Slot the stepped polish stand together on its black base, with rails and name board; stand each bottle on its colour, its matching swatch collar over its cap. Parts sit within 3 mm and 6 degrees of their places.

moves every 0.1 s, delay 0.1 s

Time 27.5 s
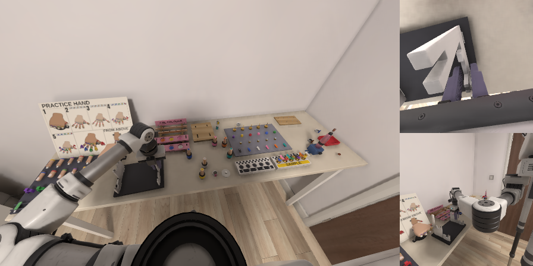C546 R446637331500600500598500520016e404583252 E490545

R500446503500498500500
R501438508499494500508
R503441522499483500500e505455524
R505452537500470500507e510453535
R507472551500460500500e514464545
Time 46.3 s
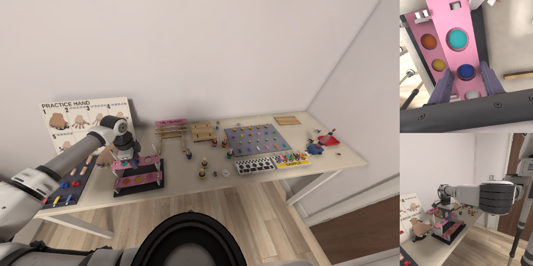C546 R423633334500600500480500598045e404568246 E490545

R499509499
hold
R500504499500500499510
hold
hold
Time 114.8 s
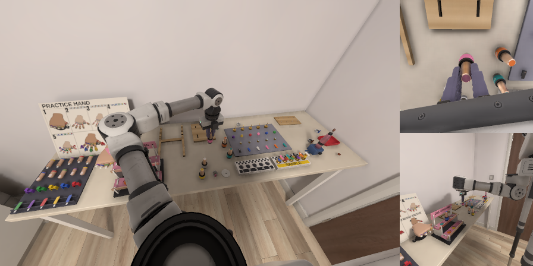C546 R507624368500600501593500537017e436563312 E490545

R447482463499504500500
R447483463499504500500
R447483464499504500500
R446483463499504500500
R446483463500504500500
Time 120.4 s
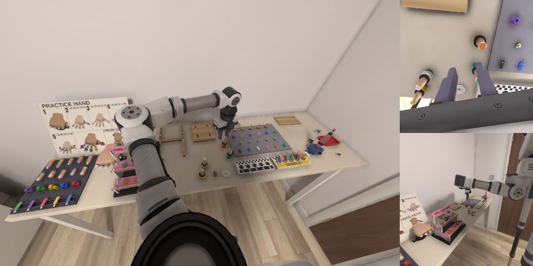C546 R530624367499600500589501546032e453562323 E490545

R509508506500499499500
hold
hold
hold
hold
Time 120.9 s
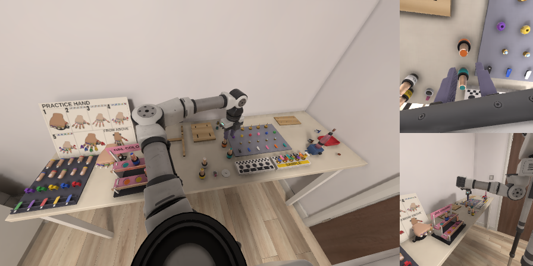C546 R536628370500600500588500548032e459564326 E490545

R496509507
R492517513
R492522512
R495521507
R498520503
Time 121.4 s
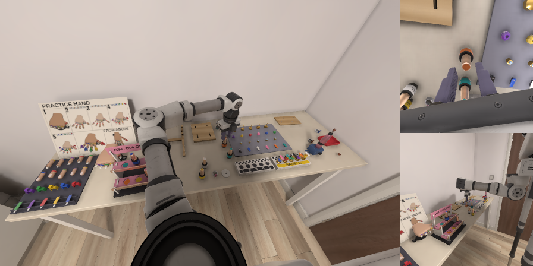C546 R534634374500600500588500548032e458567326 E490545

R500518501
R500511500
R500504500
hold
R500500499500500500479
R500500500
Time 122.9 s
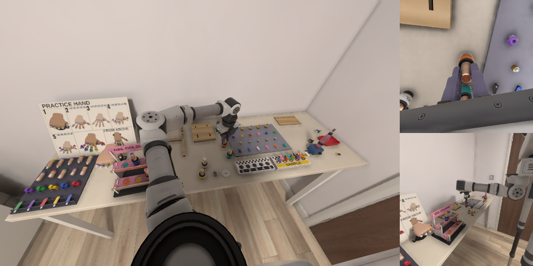C546 R534640375500600500588500548017e459571327 E490545

R493465496
R474461487500502500500
R455471478500503500500
R442479473500504500500
R439484471499504500500
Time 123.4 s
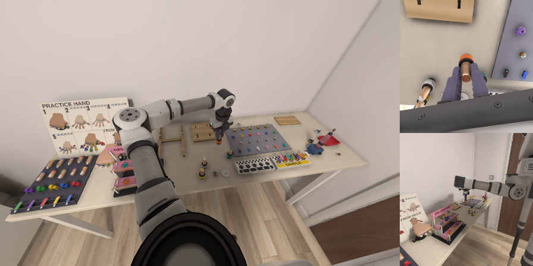C546 R521626369500600501589499545017e449563321 E490545

R439486469499505500500
R438487469499505500500
R438487469500504500500
R438487469500504500500
R438486469499504501500
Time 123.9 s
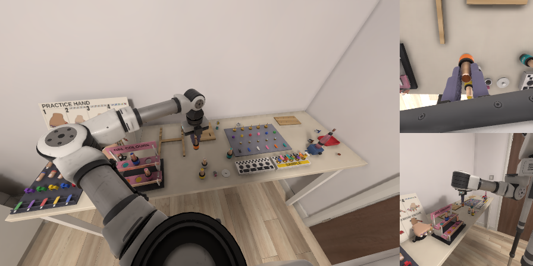C546 R489619353500600501592499538017e423559297 E490545

R438486470499505501500
R438487470499505500500
R437487469500504500500
R437487470500504500500
R438487470499504501500
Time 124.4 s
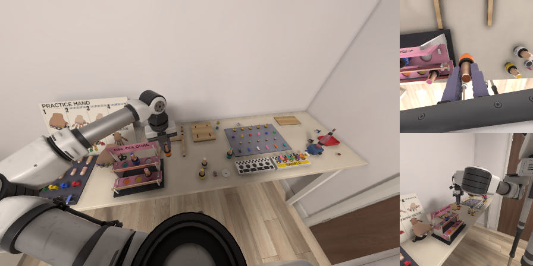C546 R457612337500600501595500531017e408558266 E490545

R439487470499504501500
R439488469500504501500
R438496469500505500500
R441507471500504500500
R452528476499503501500
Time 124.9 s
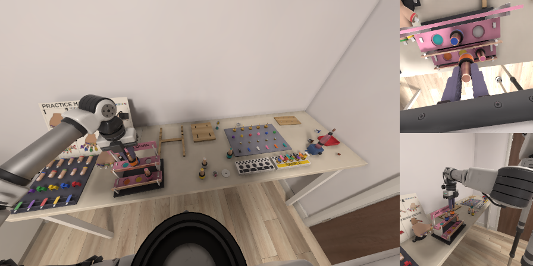C546 R425608322500600500597500523017e405560237 E490545

R466544483499502501500
R482548491500502501500
R494539497
R500522500
R500508500
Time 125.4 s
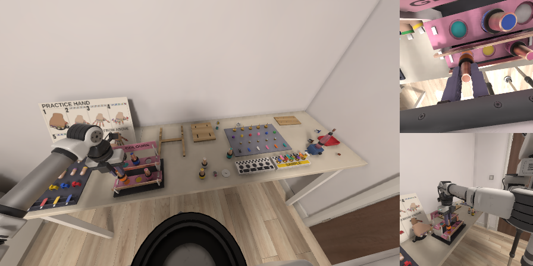C546 R413627316499600500598501520017e405571226 E490545

hold
hold
R501506501500500499500
R501513501e499512501
R501514500500500499500
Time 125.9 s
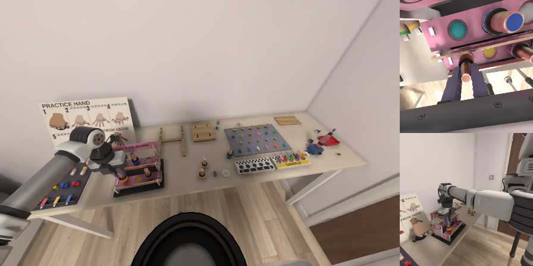C546 R413630316500600500598500520017e405573226 E490545

R500511500
R500506500
hold
hold
R500500500
hold
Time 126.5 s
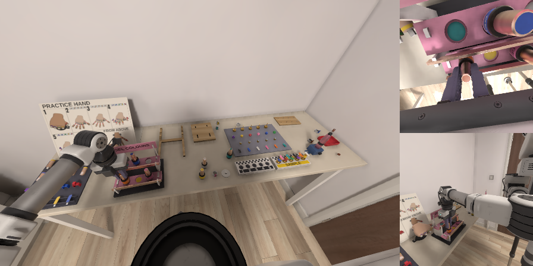C546 R413633316500600500598500520017e405576227 E490545

hold
hold
R500501500500500500510
R500501500500500500506
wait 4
R500493500
R500477501
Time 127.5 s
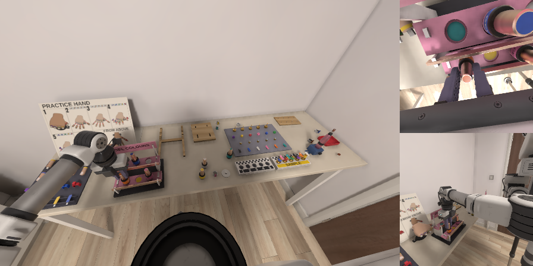C546 R413633316500600500598500520023e405577226 E490545

R506462502
R522454506
R540460511500500500503
R555479516
R564498518
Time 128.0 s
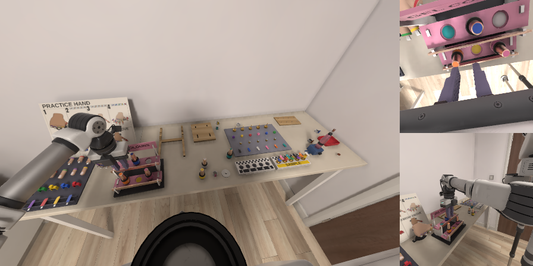C546 R422616318500600500598500520023e405567230 E490545

R568507519
R568508519500500499504
R568508519
R568508518
R568508518
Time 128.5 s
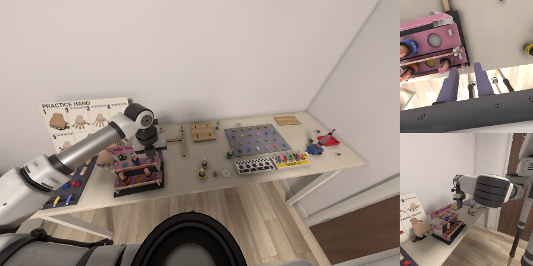C546 R456618327500600500598500520027e405564254 E490545

R567508518500500499503
R567509518
R568508519
R568508519
R567508518
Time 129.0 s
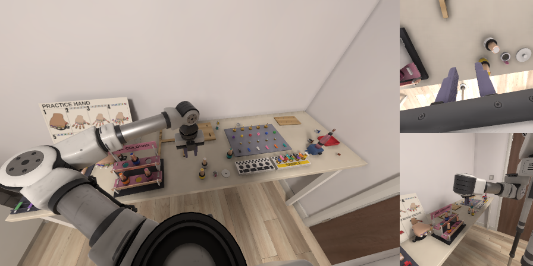C546 R491622337500600500598500520030e416562287 E490545

R567509518500501500500
R567508518500501500503
R565508518
R560508517501500500504
R549506514
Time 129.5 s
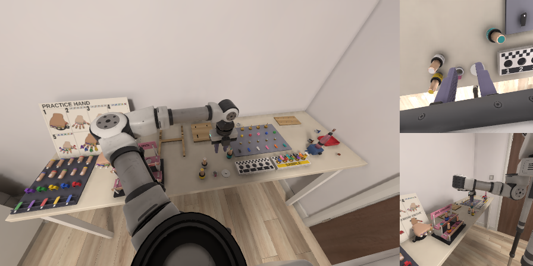C546 R528626347500600499598500519034e446563320 E490545

R534504510
R516502505
hold
R500500500
hold
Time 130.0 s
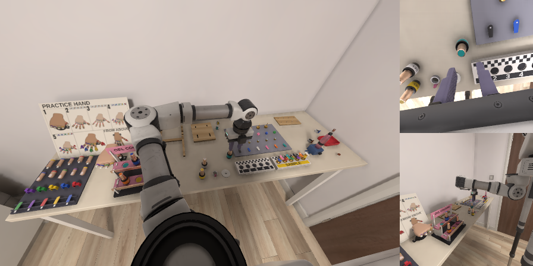C546 R540628350500600500598500519034e455564324 E490545

R499502502500495500500
R496508507500483500500
R494514511500473500500
R494519512500470500500
R495521510500475500497
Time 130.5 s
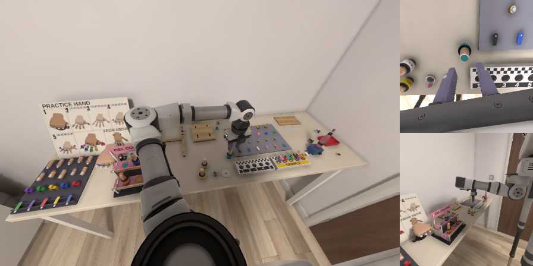C546 R539631352500600500592500539034e454565324 E490545

R498524505500486500500
R499521501500495500477
R500512500
hold
R499503500500501500500
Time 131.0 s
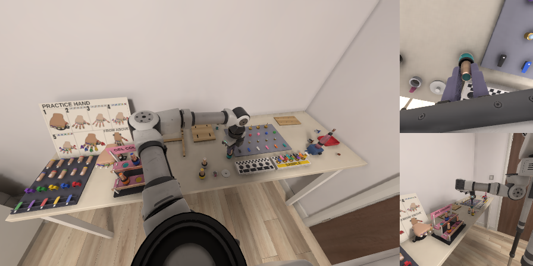C546 R538640355500600500580500560017e455569325 E490545

R499503500500501500493
R499503500500501500504
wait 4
R499486500
R496468500500500500500
R484454497
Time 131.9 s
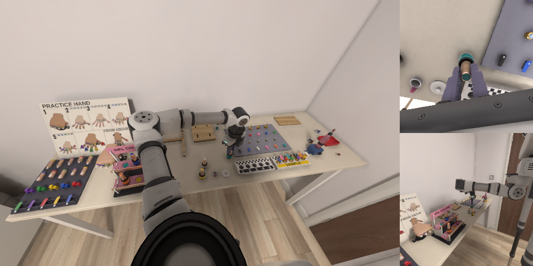C546 R538639355500600500580500560017e454568325 E490545

R468453494
R452462491
R442473489e453491464
R438479488
R437481488
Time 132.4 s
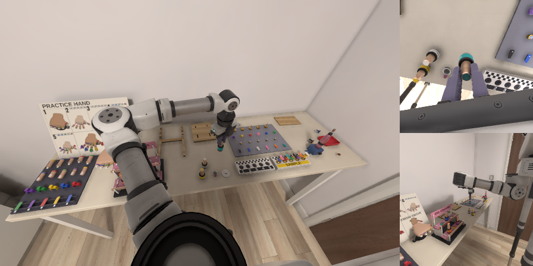C546 R517618351500600501580499559017e433558309 E490545

R437481488
R437481487499499500500
R437481488
R437481488
R437481488
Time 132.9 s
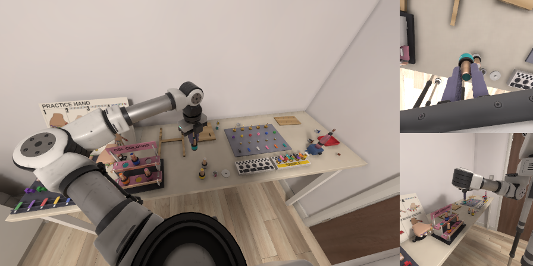C546 R484608345501600500580499560017e415556283 E490545

R438481488
R437481488
R437481488
R437481488e493489457
R437481488501499501500e497484459
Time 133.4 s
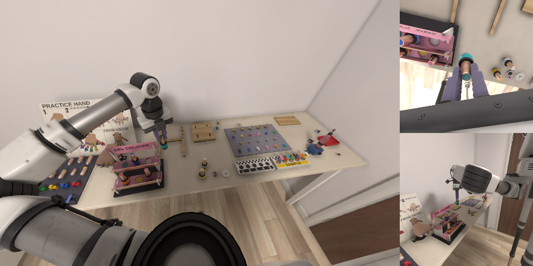C546 R452598339501600500580499560017e407555260 E490545

R436483487e498490464
R437489487e498499471
R439504488e497508477
R444521489
R458540491
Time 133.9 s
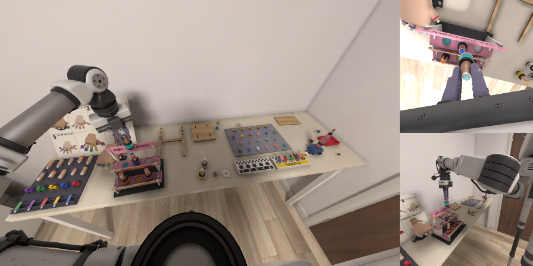C546 R423592333501600501580499561017e406554247 E490545

R474551495
R489549498
R497538500
R500521500
hold
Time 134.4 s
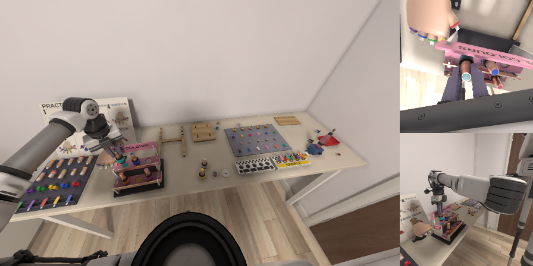C546 R410614331500600501579499561017e404566241 E490545

R501501500
hold
hold
R501505500499500500500
R502511500
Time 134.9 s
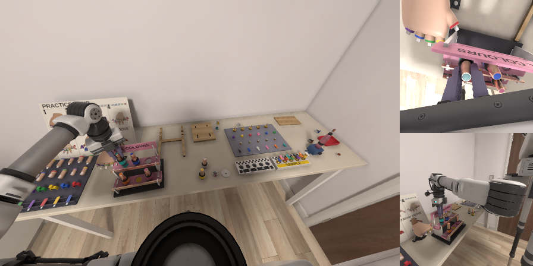C546 R410616331500600501579499561017e404567241 E490545

R502513501
R501510501
R500505500
hold
R500501500
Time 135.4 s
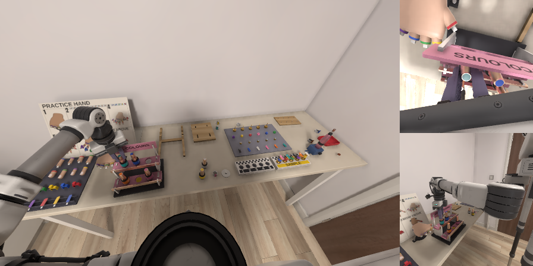C546 R411621331500600500579500561017e404569242 E490545

hold
R500501500500500500510
R500501500500500500506
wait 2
R500498500
R500482500
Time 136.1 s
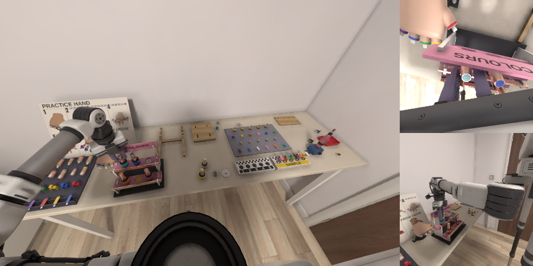C546 R411621331500600500579500561023e404569242 E490545

R503466500
R517456501500501500500
R534459502500502500503
R550479503500503500500
R560501503500503500504
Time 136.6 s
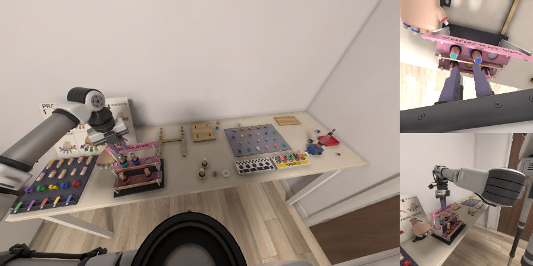C546 R420604331500600500581500559024e404561243 E490545

R566514503500503500500
R567517503500503499500
R567517503500504499500
R566517503500504499504
R566517503500503499500
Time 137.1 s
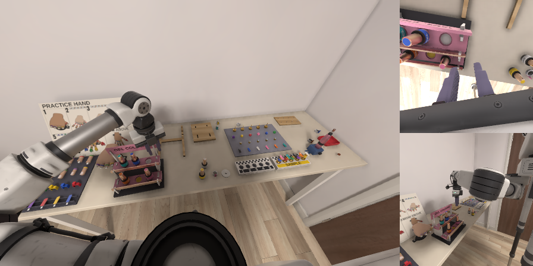C546 R454611332500600500584500554031e405560255 E490545

R566517503500503499500
R566517502500504500500
R566518502500504500503
R565517502500503499500
R561517503500503499500
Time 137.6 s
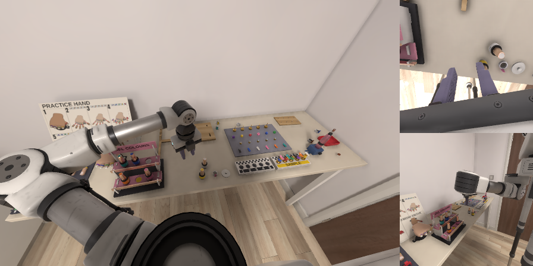C546 R491621334499600500587500549034e415560285 E490545

R547518502
R530518501500502500500
R514512500
hold
hold
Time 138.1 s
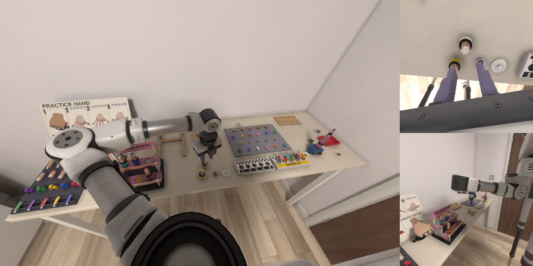C546 R505628334499600500589501546034e423562298 E490545

hold
R500500500
R500501501
R497509508
R494517515
R494522515
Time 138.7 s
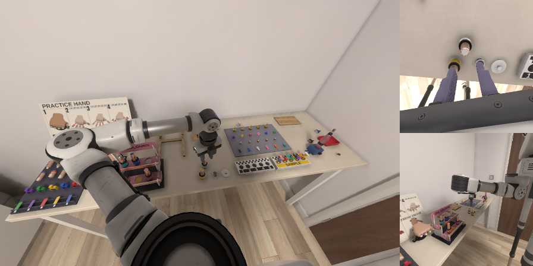C546 R505629335500600500589500546034e423563299 E490545

R496522509500500500497
R498520504
R500518501
R501511500
hold
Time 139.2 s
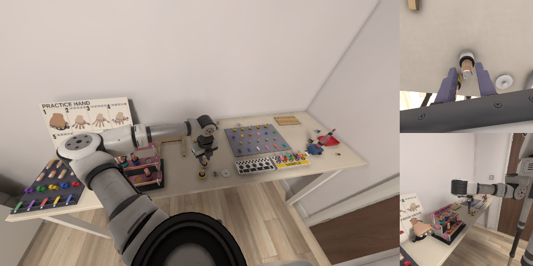C546 R503640340500600500589500546031e423569300 E490545

hold
R500500500500500500480
hold
hold
hold
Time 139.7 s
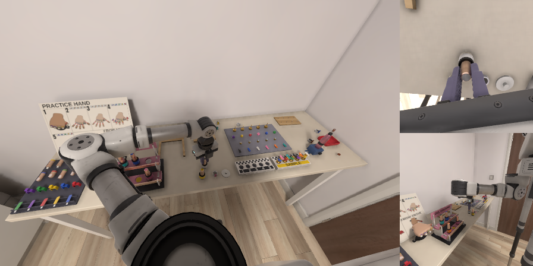C546 R503641340500600500589500546017e424569300 E490545

R500500500500500500493
R500500500500500500504
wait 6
R498483500
R493466500
R474460499500503499500
R454465498500506499500
R441471497500507500500
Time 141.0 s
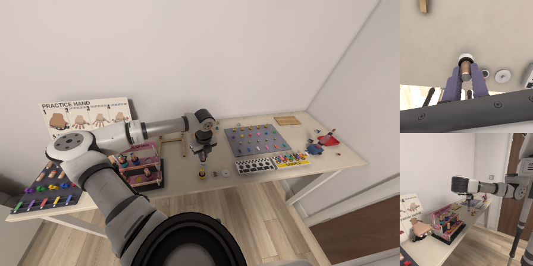C546 R499630340500600500589500545017e421564296 E490545

R437475496500507501500e475496449
R436478496500508500500
R435479496500508500500
R435479496499508501500
R436479496500508501500
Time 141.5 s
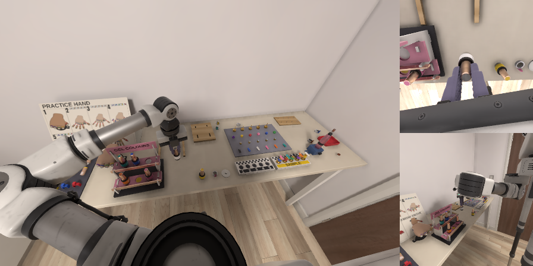C546 R464616337501600500595499531017e407561265 E490545

R437484496500508500500
R440492496500507500500
R459509498500505501500
R480522499
R495519500
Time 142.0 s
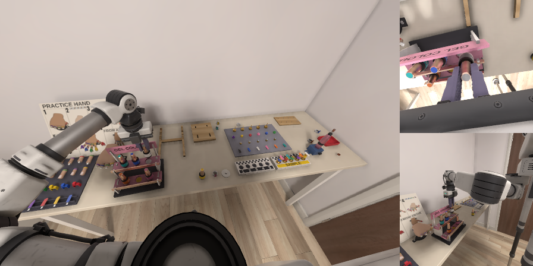C546 R437612336501600500598499520017e405563253 E490545

R499508500
hold
hold
R500507500
R500513500
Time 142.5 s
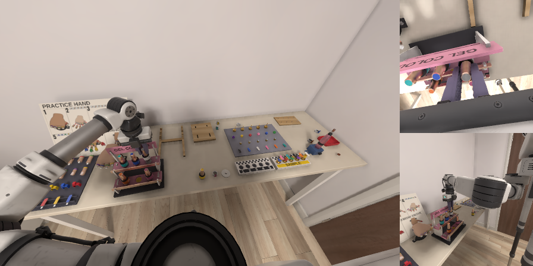C546 R436617336500600500598500520017e404565252 E490545

R500514499
R500511500
R500506500
hold
R500502500499500500500
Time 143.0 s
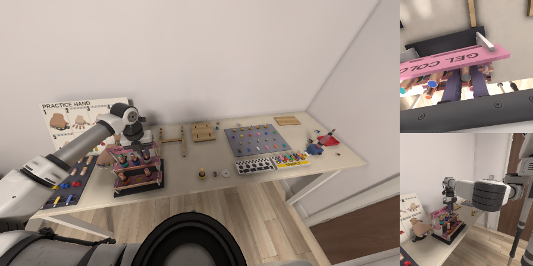C546 R436622336500600500598500520017e404568252 E490545

hold
R500500500500500500500
hold
hold
hold
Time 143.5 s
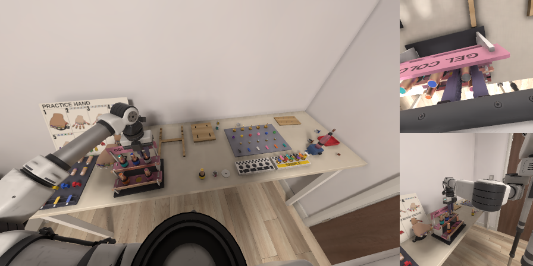C546 R436622336500600500598500520017e404568252 E490545

R500500500500500500510
R500500500500500500506
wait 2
R500499500
R500488500
R500472500
